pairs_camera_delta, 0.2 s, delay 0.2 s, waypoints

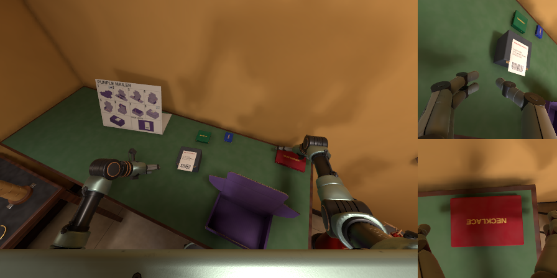R 475 89 885, 15 29 95, 92 32 -24, 126, tips 0 -100 127, 12 100 130, -12 99 131. L -258 139 741, 34 17 92, 93 -21 -31, 29, tips 0 23 145, 12 -23 146, -12 -22 146. Base. Head 0 53. Camera 817, 0 -60 -80

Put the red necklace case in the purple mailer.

R: position x=+0 y=+11 z=+13 rotation rx=+0.3 ry=+0.3 rz=-0.2 thumb thumb_x=+0 thumb_y=+0 thumb_z=+0 index index_x=+0 index_y=+0 index_z=+0 middle middle_x=+0 middle_y=+1 middle_z=-1 | L: position x=+1 y=+0 z=-1 rotation rx=-0.2 ry=+0.0 rz=+0.1 grip=-1 thumb thumb_x=+0 thumb_y=-1 thumb_z=+0 index index_x=+0 index_y=+0 index_z=+0 middle middle_x=+0 middle_y=+0 middle_z=+0 | base forward=+0 left=+0 turn_left=+0.0 | head pan=-0.2 tilt=+0.0
